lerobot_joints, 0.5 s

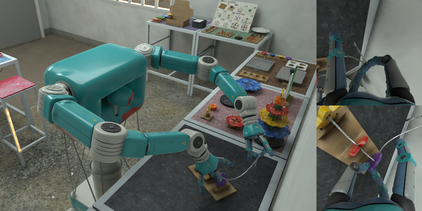R joints 92 33 -90 79 74 -47 98, 614 -34 61, 45 29 -85, 84 -46 29, 0, tips 0 -5 122, 76 0 121, 0 8 122, -75 0 122. L joints 84 39 -78 60 -82 33 80, 721 117 114, 56 -51 -65, 68 74 1, 0, tips 0 3 112, 83 0 119, 0 -5 113, -75 0 122. Torso joints 342. Base. Camera 796 -757 817, -45 72 -53, 84 55 3
{"right_j1.pos": 91.6, "right_j2.pos": 33.3, "right_j3.pos": -89.9, "right_j4.pos": 79.0, "right_j5.pos": 74.4, "right_j6.pos": -47.0, "right_j7.pos": 98.2, "right_grip.pos": 0, "right_thumb_x.pos": 0.0, "right_thumb_y.pos": -5.2, "right_thumb_z.pos": 122.3, "right_index_x.pos": 76.2, "right_index_y.pos": 0.0, "right_index_z.pos": 121.2, "right_middle_x.pos": 0.0, "right_middle_y.pos": 8.3, "right_middle_z.pos": 122.4, "right_ring_x.pos": -75.1, "right_ring_y.pos": 0.0, "right_ring_z.pos": 122.0, "left_j1.pos": 83.6, "left_j2.pos": 39.3, "left_j3.pos": -77.7, "left_j4.pos": 59.8, "left_j5.pos": -81.8, "left_j6.pos": 32.9, "left_j7.pos": 79.9, "left_grip.pos": 0, "left_thumb_x.pos": 0.0, "left_thumb_y.pos": 2.7, "left_thumb_z.pos": 112.5, "left_index_x.pos": 82.9, "left_index_y.pos": 0.0, "left_index_z.pos": 118.9, "left_middle_x.pos": 0.0, "left_middle_y.pos": -5.5, "left_middle_z.pos": 112.6, "left_ring_x.pos": -75.4, "left_ring_y.pos": 0.0, "left_ring_z.pos": 122.0, "t1.pos": 341.5, "forward.pos": 0.0, "left.pos": 0.0, "turn_left.pos": 0.0}

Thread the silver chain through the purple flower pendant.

{"right_j1.pos": 87.4, "right_j2.pos": 31.1, "right_j3.pos": -81.9, "right_j4.pos": 65.0, "right_j5.pos": 95.7, "right_j6.pos": -51.9, "right_j7.pos": 77.3, "right_grip.pos": 0, "right_thumb_x.pos": 0.0, "right_thumb_y.pos": 8.9, "right_thumb_z.pos": 112.7, "right_index_x.pos": 75.9, "right_index_y.pos": 0.0, "right_index_z.pos": 121.3, "right_middle_x.pos": 0.0, "right_middle_y.pos": -12.2, "right_middle_z.pos": 107.7, "right_ring_x.pos": -74.8, "right_ring_y.pos": 0.0, "right_ring_z.pos": 122.1, "left_j1.pos": 83.6, "left_j2.pos": 39.3, "left_j3.pos": -77.7, "left_j4.pos": 59.8, "left_j5.pos": -81.8, "left_j6.pos": 32.9, "left_j7.pos": 79.9, "left_grip.pos": 0, "left_thumb_x.pos": 0.0, "left_thumb_y.pos": -5.6, "left_thumb_z.pos": 105.6, "left_index_x.pos": 84.1, "left_index_y.pos": 0.0, "left_index_z.pos": 117.6, "left_middle_x.pos": 0.0, "left_middle_y.pos": 6.8, "left_middle_z.pos": 103.6, "left_ring_x.pos": -75.6, "left_ring_y.pos": 0.0, "left_ring_z.pos": 121.6, "t1.pos": 341.5, "forward.pos": -0.1, "left.pos": 0.0, "turn_left.pos": 0.0}
